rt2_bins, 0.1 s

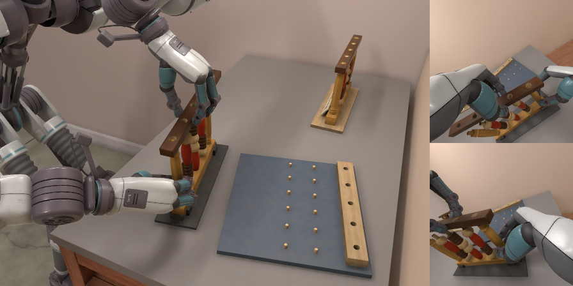R 655 -174 101, -10 86 -50, 99 10 -3, 16, tips 21 38 153, 30 75 155, 5 75 154. L 639 -84 226, -1 8 -100, -99 -13 0, 23, tips 22 -34 153, 34 -78 155, 9 -78 154. Base. Camera 1012 -674 627, -38 73 -57, 89 46 0

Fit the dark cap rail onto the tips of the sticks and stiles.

0 128 128 128 128 128 128 252 128 128 128 128 128 128 128 128 128 127 128 128 128 129 132 237 128 128 128 128 128 128 128 128 128 128 128 128
